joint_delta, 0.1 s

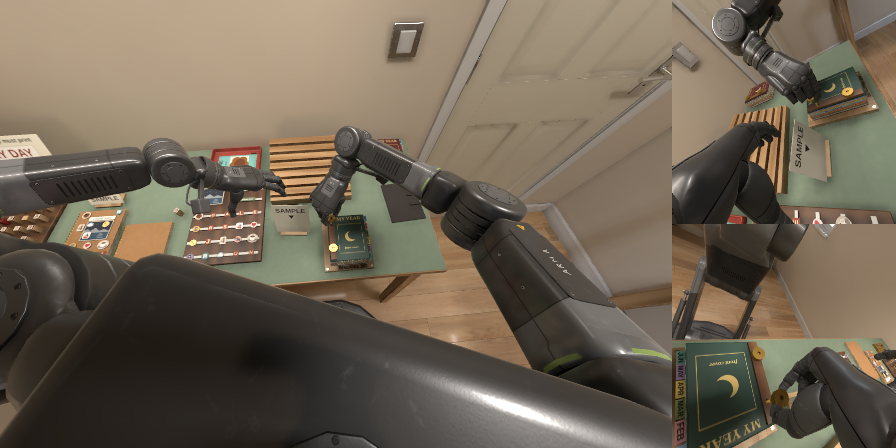R joints 65 -8 -84 54 101 -87 -98, 356 128 102, 0 0 -100, -92 39 0, 9, tips 15 30 124, 15 63 125, 7 45 62, -10 43 56, -22 42 51. L joints 96 94 -122 128 81 -34 -12, 308 314 164, 0 -1 -100, -72 69 -1, 96, tips 15 23 116, 22 -117 117, 4 -117 119, -13 -118 115, -28 -113 96. Torso joints 396. Base. Head 17 62. Camera 53 23 669, 45 13 -88, 29 -96 0

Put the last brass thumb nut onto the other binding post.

R486500497492491512485491t500510498i501490497m500500500r500499500l501499500 L500500500500500500501500t500500500i500500500m500499499r500500500l500499499
